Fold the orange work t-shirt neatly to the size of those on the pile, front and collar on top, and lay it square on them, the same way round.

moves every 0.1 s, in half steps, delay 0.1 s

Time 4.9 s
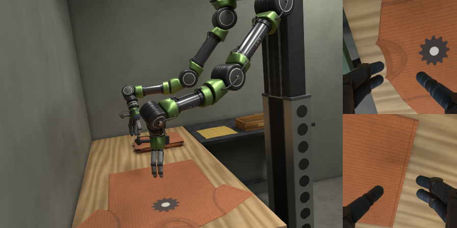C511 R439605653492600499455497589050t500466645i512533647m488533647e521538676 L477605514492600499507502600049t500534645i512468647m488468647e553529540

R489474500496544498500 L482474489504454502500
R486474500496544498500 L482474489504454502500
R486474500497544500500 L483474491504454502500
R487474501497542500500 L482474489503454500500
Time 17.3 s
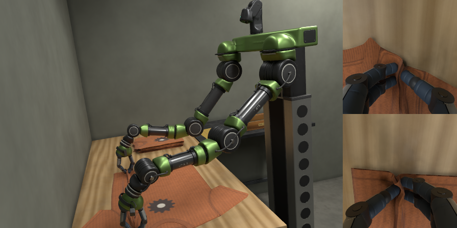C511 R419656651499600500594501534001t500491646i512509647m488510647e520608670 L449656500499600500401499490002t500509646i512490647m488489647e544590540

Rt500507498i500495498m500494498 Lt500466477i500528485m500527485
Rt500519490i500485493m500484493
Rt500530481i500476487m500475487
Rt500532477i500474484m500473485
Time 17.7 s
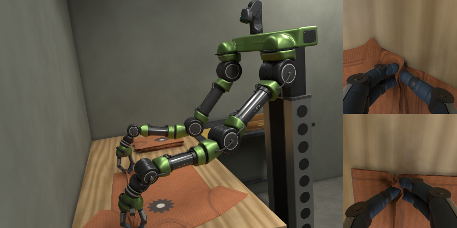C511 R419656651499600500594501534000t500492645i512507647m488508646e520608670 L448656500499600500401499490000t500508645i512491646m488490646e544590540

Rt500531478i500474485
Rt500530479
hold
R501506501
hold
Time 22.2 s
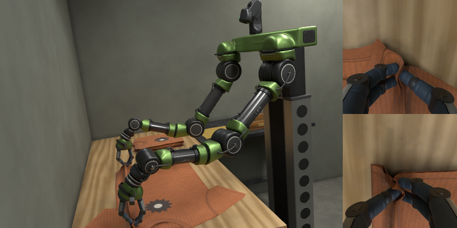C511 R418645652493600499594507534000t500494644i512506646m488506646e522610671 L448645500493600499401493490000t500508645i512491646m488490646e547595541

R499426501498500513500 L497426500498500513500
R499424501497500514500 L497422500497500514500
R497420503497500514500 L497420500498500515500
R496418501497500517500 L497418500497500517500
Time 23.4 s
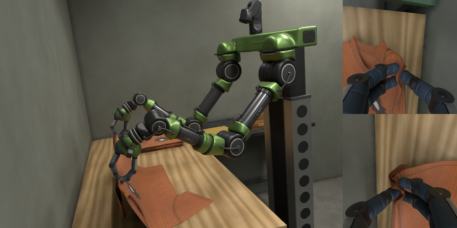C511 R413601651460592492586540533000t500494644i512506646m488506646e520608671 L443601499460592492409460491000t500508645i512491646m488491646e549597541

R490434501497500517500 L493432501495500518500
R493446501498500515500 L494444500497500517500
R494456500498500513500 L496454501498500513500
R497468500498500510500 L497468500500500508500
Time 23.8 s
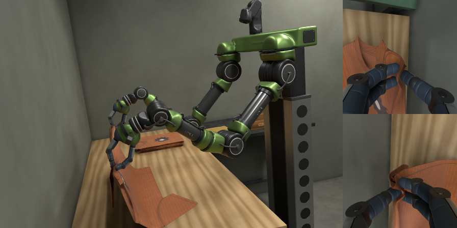C511 R411589651451587491581549532000t500494644i512506646m488506646e517606671 L441589499451586490414450492000t500508645i512491646m488491646e548596540

R499478501498500507500 L499478501500500506500
R501488501 L500488500
R501494501
hold
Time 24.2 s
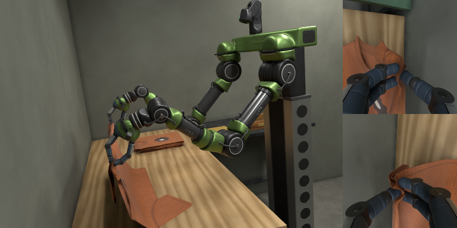C511 R410586651448585490579552532000t500494644i512506646m488506646e517605671 L440586499448585490415447492000t500508645i512491646m488491646e548595540

hold
hold
hold
hold
hold
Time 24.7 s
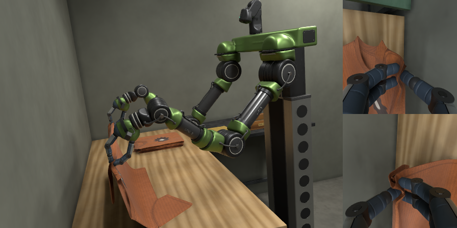C511 R410586651448585490579552532000t500494644i512506646m488506646e517605671 L440586499448585490415447492000t500508645i512491646m488491646e548595540

hold
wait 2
R501494501 L501494501499500501500
R500490503500500503500 L500490503498500504500
R497482503498500504500 L497480503
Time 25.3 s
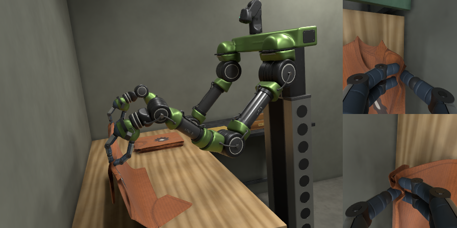C511 R410585651448585490579552532000t500494644i512506646m488506646e517605671 L440585499448585490415447492000t500508645i512491646m488491646e548595540

R493474504498500507500 L494474503498500507500
R488464505498500510500 L489462502498500510500
R484456507497500511500 L486456505498500513500
R481446506497500514500 L481446506497500514500t500466477
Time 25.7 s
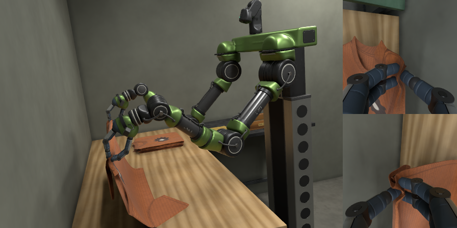C511 R408581651444582489577556531000t500494644i512506646m488506646e516604671 L438581499444582489418443493000t500508645i512491646m488491646e547594540

R477438508497500517500 L477440508497500517500
R471432507496500520500 L471430507495500518500
R467424509496500520500 L469426510496500520500
R466422510495500521500 L466422510495500521500
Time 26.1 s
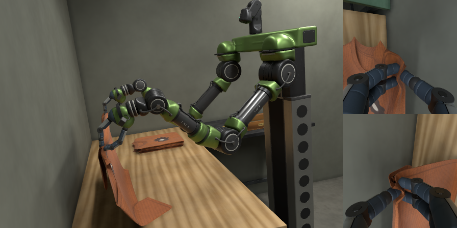C511 R403570653436576487571564530000t500494644i512506646m488506646e512601672 L433570501436576488424435494000t500508645i512492646m488491646e545591540

R464422511495500521500 L463422510496500523500
R461424511495500521500 L463422510496500523500
R461426511495500521500 L461424511496500523500
R461428511495500521500 L461430511495500521500
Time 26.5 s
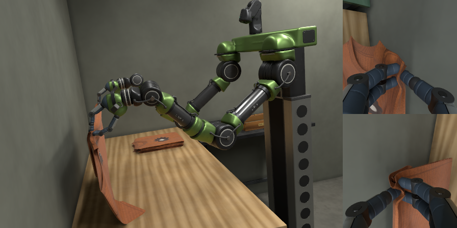C511 R396556654427567485562573528000t500494644i512506646m488506646e507595673 L426556502427567486433426496000t500508646i512492646m488491646e541586540

R461432511496500520500 L459434511496500520500
R459436511496502520500 L459436511496500520500
R459438511496500520500 L459438511496498520500
R457442513496500520500 L459440511495498518500
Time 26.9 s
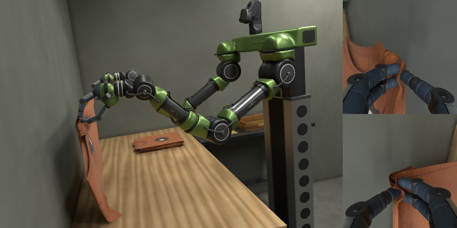C511 R388544656420558484553581526000t500494644i512506646m488506646e502589674 L417544504419557485442418498000t500509646i512492646m488491646e536580540

R457442513498500518500 L459442511495500518500
R456444511497500517500 L457444513497500517500
R456446511497500517500 L456446511497500517500
R456450511497500517500 L456450511497500517500
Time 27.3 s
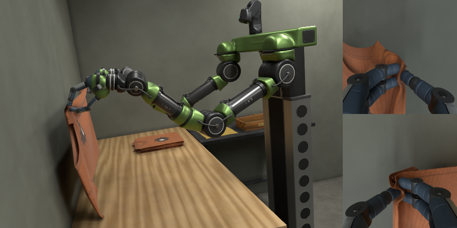C511 R379534658414549483544586525000t500494644i512506646m488506646e498583675 L409534506414548483451413499000t500509646i512492646m488491645e532573542

R457452513497500517500 L459454511498500515500
R460460510497500514500 L461458511498500515500
R464464511498502513500 L464462509498500513500
R470470509498502510500 L471470507498500510500
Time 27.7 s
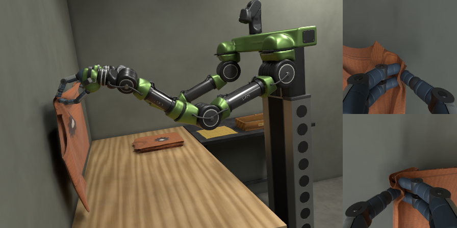C511 R371526660410540482536590523000t500494644i512506646m488506646e494576677 L400526508410540483459409501000t500509646i512492645m488492645e528565543

R474474508498500510500 L476474506498500510500
R480478505 L481480506
R486484505500500506500 L486484505500500506500
R491486503 L493488504498500504500
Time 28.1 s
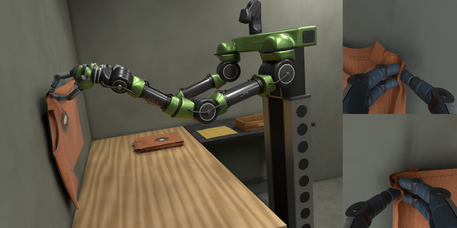C511 R365522661408536482532592522000t500494644i512506646m488506646e492571677 L395522509408536482463407502000t500509646i512492645m488492645e526559544

R496492501500500503500 L497492503
hold
hold
hold
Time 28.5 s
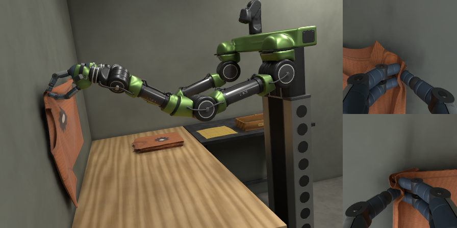C511 R364521662408534482530593522000t500494644i512506646m488506646e491569678 L393521509408534482465406502000t500509646i512492645m488492645e525556544

hold
hold
L508496500
R506496497
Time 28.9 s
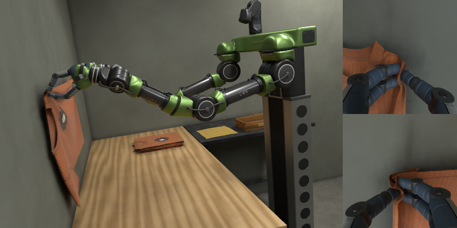C511 R364521662408534482530593522000t500494644i512506646m488506646e491569678 L393521510408534482465406502000t500509646i512492645m488492645e525556544

hold
L507496502
hold
hold
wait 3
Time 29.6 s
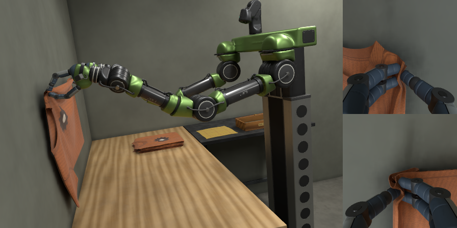C511 R364521661408534482530593522000t500494644i512506646m488506646e491569677 L394521510408534482465406502000t500509646i512492645m488492645e525557544

hold
B497498500
B488494500
B475487500
B463481500
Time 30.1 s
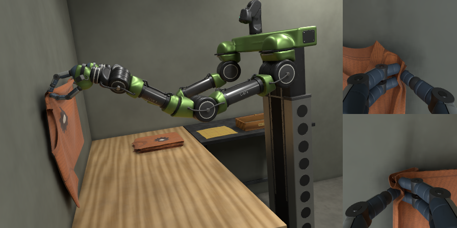C511 R365522663408535482531593522000t500494644i512506646m488506646e493569679 L395522511408535482464407502000t500509646i512492645m488492645e527557546

B454476500
B448473500
B446472500
B448473500
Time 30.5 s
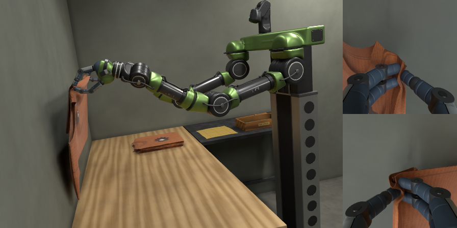C511 R384520681408534482530593522000t500494644i512506646m488506646e508569694 L413520528408534482465406502000t500509646i512492645m488492645e542557561

L500504497 B454477500
B463481500
B474487500
B487493500
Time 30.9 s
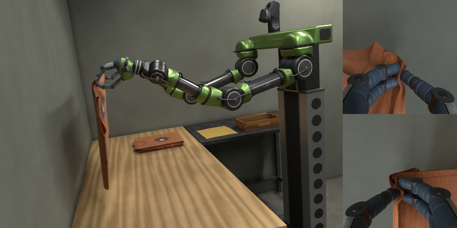C511 R398521696408534482530593522000t500494644i512506646m488506646e524569710 L428520544408534482465406502000t500509646i512492645m488492645e558557577

hold
hold
hold
hold
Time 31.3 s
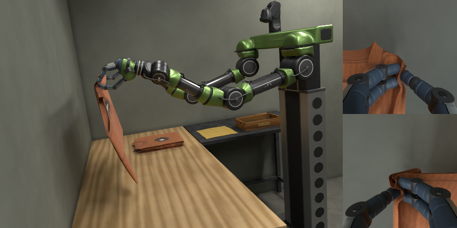C511 R398522696408535482530593522000t500494644i512506646m488506646e526568712 L428522544408535482464407502000t500509646i512492645m488492645e561556579

hold
hold
hold
hold
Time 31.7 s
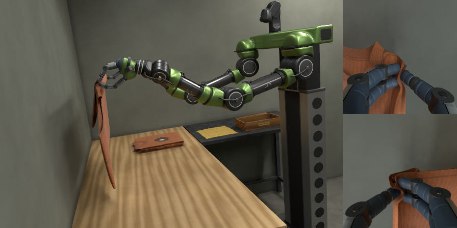C511 R400521697408534482530593522000t500494644i512506646m488506646e526569712 L430520545408534482465406502000t500509646i512492645m488492645e561557579

hold
hold
hold
hold
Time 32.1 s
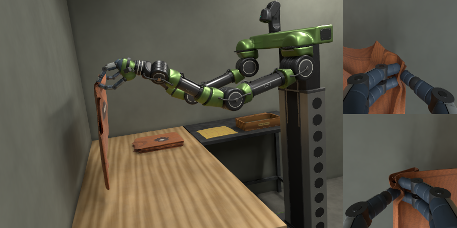C511 R399521696408534482530593522000t500494644i512506646m488506646e526569712 L429521544408534482465406502000t500509646i512492645m488492645e561557579

hold
hold
hold
hold
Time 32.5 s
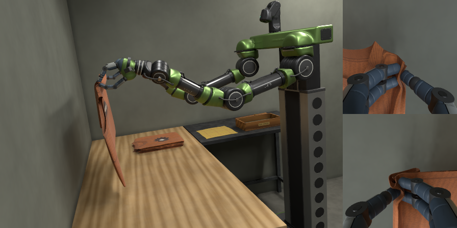C511 R399521696408534482530593522000t500494644i512506646m488506646e526569712 L429521545408534482465406502000t500509646i512492645m488492645e561557579

hold
hold
hold
hold
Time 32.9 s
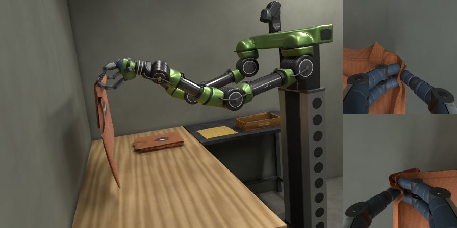C511 R399521696408534482530593522000t500494644i512506646m488506646e526569712 L429521545408534482465406502000t500509646i512492645m488492645e561557579

hold
hold
hold
hold
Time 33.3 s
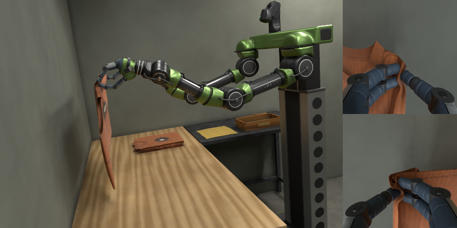C511 R399521696408534482530593522000t500494644i512506646m488506646e526569712 L429521545408534482465406502000t500509646i512492645m488492645e561557579

hold
hold
hold
hold
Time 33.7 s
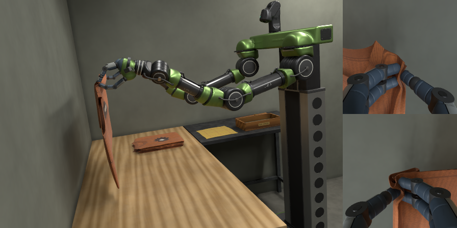C511 R399521696408534482530593522000t500494644i512506646m488506646e526569712 L429521545408534482465406502000t500509646i512492645m488492645e561557579

R501500499 L503502500
R499506499 L500506500500500500500
R494514497500500497500 L497514500501500499500
R492522497 L496520498500500497500
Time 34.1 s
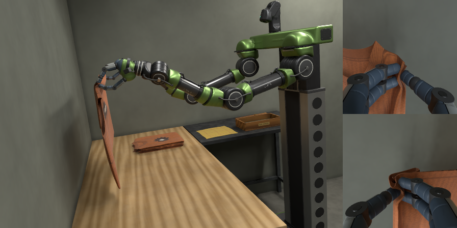C511 R399522696408534482530593522000t500494644i512506646m488506646e526569712 L429522544408535482464407502000t500509646i512492645m488492645e561557579

R493528498502500496500 L496530498502500496500
R496536498502500496500 L499536499
R507544502502500496500 L510546502502500496500
R520550504500500494500 L523550504500500494500
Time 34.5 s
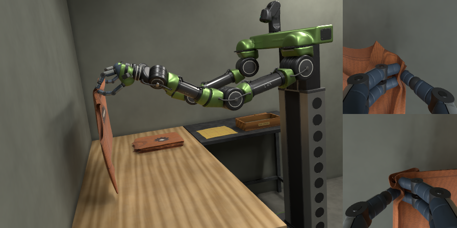C511 R397528696409537482533592523000t500494644i512506646m488506646e527569712 L427528544409537482462407502000t500509646i512492645m488492645e561556579

R535550505502500493500 L537550507502500493500
R546546509502500493500 L549544509502500493500
R556538510502500490500 L558540512502500490500
R562534511502500490500 L563536512502500490500
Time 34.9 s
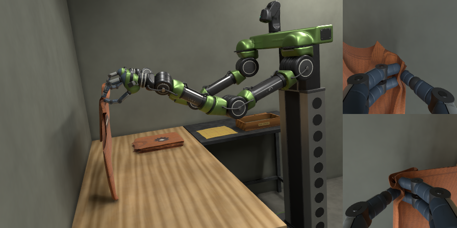C511 R402537697410541482537590523000t500494644i512506646m488506646e530577713 L433537545410541483458409501000t500509646i512492645m488492645e563566580

R565530511502500490500 L566532512502500490500
R566532512502500490500 L566530512502500490500
R565532514503500489500 L566532512503500489500
R563534512503500489500 L563534512503500489500
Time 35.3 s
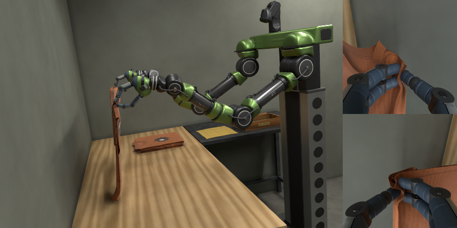C511 R414544699413547483542587524000t500494644i512506646m488506646e536587714 L444543547413547483452412500000t500509646i512492645m488492645e569579581

R560536512502500490500 L562536511502500490500
R559538511502500490500 L559538511502500490500
R558538512502500490500 L556540510502500490500
R556540510502500490500 L555542509502500490500
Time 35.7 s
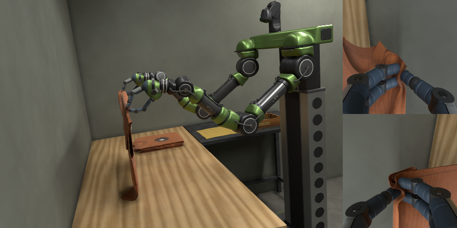C511 R424551701416552484547584526000t500494644i512506646m488506646e541595715 L455551550416553484447415499000t500509646i512492646m488492645e574588582

R553542510502500490500 L555542509502500490500
R552544509502500490500 L555544509502500490500
R552546509502500490500 L552544509502500493500
R552546509500500492500 L552546509502500493500
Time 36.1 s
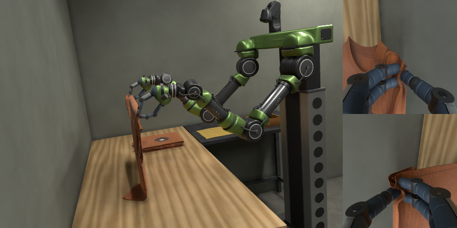C511 R434559703419557484552581526000t500494644i512506646m488506646e548602716 L464559551420558484442419498000t500509646i512492646m488492645e580596583

R551548510500500492500 L551548507503500492500
R548548510502500493500 L549548509502500490500
R545546510502500493500 L544548509
R539542507502500493500 L539544507500500494500
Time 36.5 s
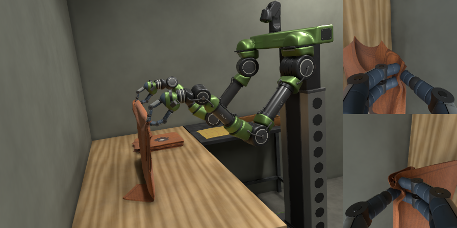C511 R442568705422561485556578527000t500494644i512506646m488506646e555608716 L473568553423561485438421497000t500509646i512492646m488492645e587603585

R532536505 L532536505502500496500
R525530504502500496500 L525528504502500496500
R518520505 L518520502
R513512502500500497500 L513512502500500497500
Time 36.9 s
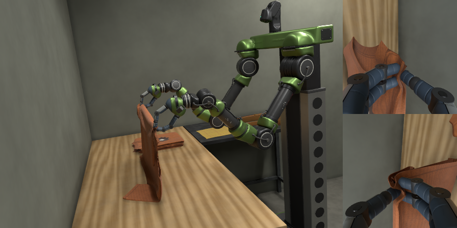C511 R448575706424564485559576528000t500494644i512506646m488506646e561613717 L478574554424564485436423497000t500509646i512492646m488492645e592608587

R507504502
hold
L503500500
hold
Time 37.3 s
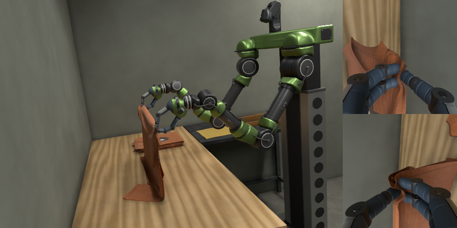C511 R448576706425564485559576527000t500494644i512506646m488506646e562614717 L479576554425564485435424497000t500509646i512492646m488492645e593609587

hold
hold
hold
R501498501 L501498499
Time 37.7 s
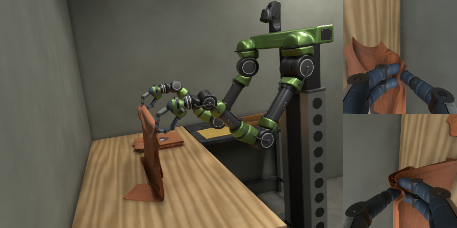C511 R448576706425564485559576527000t500494644i512506646m488506646e562614717 L479576554425564485435424497000t500509646i512492646m488492645e593609587

L499498499
hold
hold
hold
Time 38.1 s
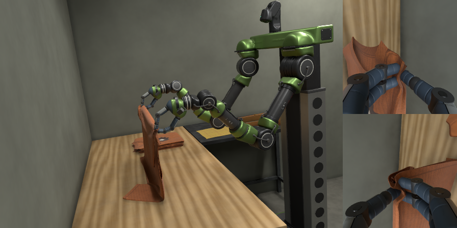C511 R448576706425564485559576527000t500494644i512506646m488506646e562614717 L478576554425564485435424497000t500509646i512492646m488492645e593609587

hold
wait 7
R497498500 L499498499 B498500500
R493498498 L493498498 B495500500
R487496498 L489498497 B492501500
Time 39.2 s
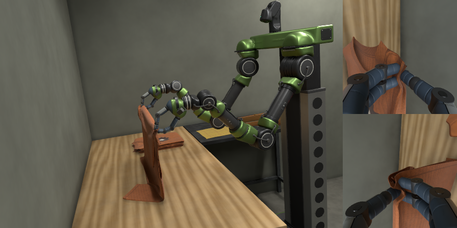C511 R448576706425564485559576527000t500494644i512506646m488506646e563614717 L478576554425565485435424497000t500509646i512492646m488492645e593609587

R485496495 L486496497 B490501500
R479496495 L480496494 B489501500
R475498493 L473496492 B487501500
R470498495 L469500493 B486502500
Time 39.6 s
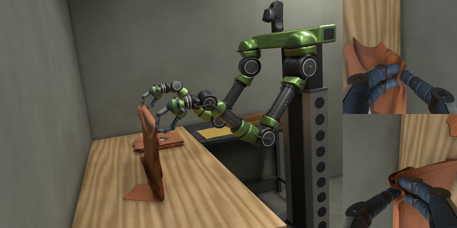C511 R449576706425564485559576527000t500494644i512506646m488506646e564612717 L479576554425564485435424497000t500509646i512492646m488492645e595607588

R468498495 L468498495 B485502500
R469496493 L469496493 B485502500
R469498493 L469498493 B485501500
R469496493 L469498493 B486501500
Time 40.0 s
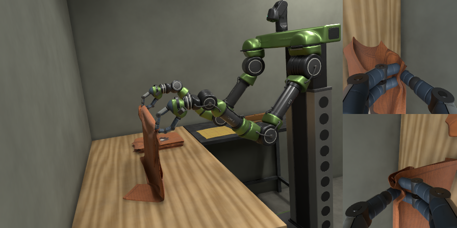C511 R449576706425564485559576527000t500494644i512506646m488506646e567609718 L479576554425565486435424497000t500509646i512492646m488492645e598604588

R470498495 L470500495 B487501500
R473498495 L475498493 B488502500
R479498495 L479498492 B490501500
R485496495 L485498495 B492501500
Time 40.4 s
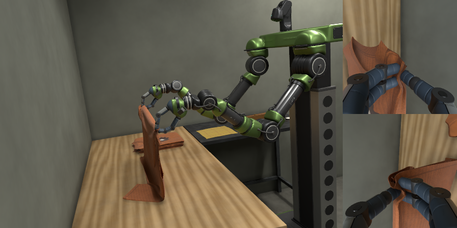C511 R449576707425564485559576527000t500494644i512506646m488506646e569607719 L479576554425565485435424497000t500509646i512492646m488492645e600601588

R489496497 L489496497 B495501501
B497500500
hold
L500500500
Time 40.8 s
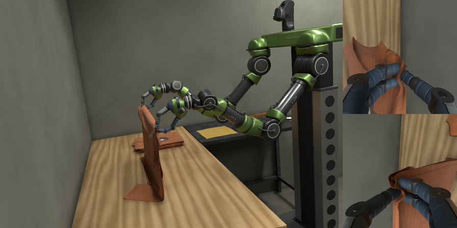C511 R449576706425564485559576528000t500494644i512506646m488506646e570605719 L479576554425564485435424497000t500509646i512492646m488492645e601599588

R501498501
hold
hold
hold
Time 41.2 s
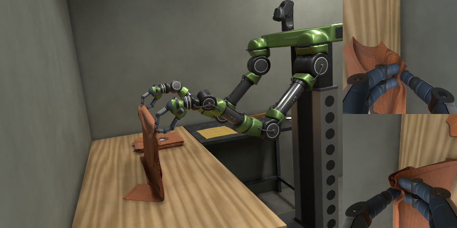C511 R448576707425564485559576527000t500494644i512506646m488506646e570605719 L478576554425564485435424497000t500509646i512492646m488492645e601599589

hold
R503498500
hold
hold
